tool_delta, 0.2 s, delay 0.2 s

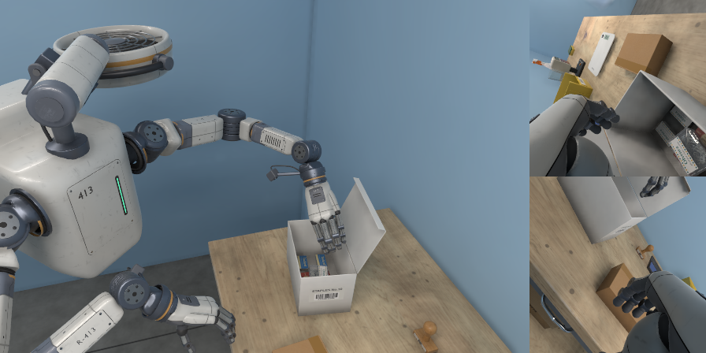R -122 752 498, 19 96 -21, 88 -8 46, 58, tips 15 10 125, 21 84 125, 4 84 125, -12 84 122, -28 86 109. L 155 705 766, 35 94 -1, 2 0 100, 84, tips 15 2 124, 21 -97 126, 4 -96 126, -13 -96 122, -28 -97 106. Camera 891, 0 56 83, 100 0 0

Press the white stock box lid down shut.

R500500500t500500500m500500500r500500500l500500500 L461514449506496468512t500510499i500491499m500489500r500489500l500492496
